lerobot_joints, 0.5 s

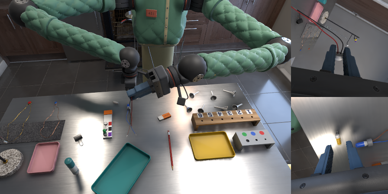R joints 102 42 -108 120 -88 77 -18, 648 -111 47, 0 0 -100, 100 9 0, 28. L joints 82 36 -74 99 99 -28 89, 876 -69 277, 35 -90 -27, 32 -16 93, 16. Torso joints 595. Camera 1285 11 708, -68 -6 -73, -7 100 -2
{"right_j1.pos": 102.3, "right_j2.pos": 41.7, "right_j3.pos": -108.2, "right_j4.pos": 120.4, "right_j5.pos": -87.7, "right_j6.pos": 76.9, "right_j7.pos": -18.2, "right_grip.pos": 26, "left_j1.pos": 82.0, "left_j2.pos": 35.9, "left_j3.pos": -74.1, "left_j4.pos": 98.9, "left_j5.pos": 99.0, "left_j6.pos": -28.4, "left_j7.pos": 89.2, "left_grip.pos": 14, "t1.pos": 595.2}

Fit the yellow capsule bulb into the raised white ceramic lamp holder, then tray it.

{"right_j1.pos": 101.4, "right_j2.pos": 41.4, "right_j3.pos": -109.2, "right_j4.pos": 120.3, "right_j5.pos": -88.9, "right_j6.pos": 75.8, "right_j7.pos": -17.4, "right_grip.pos": 26, "left_j1.pos": 82.0, "left_j2.pos": 35.9, "left_j3.pos": -74.1, "left_j4.pos": 98.9, "left_j5.pos": 99.0, "left_j6.pos": -28.4, "left_j7.pos": 89.2, "left_grip.pos": 0, "t1.pos": 595.3}
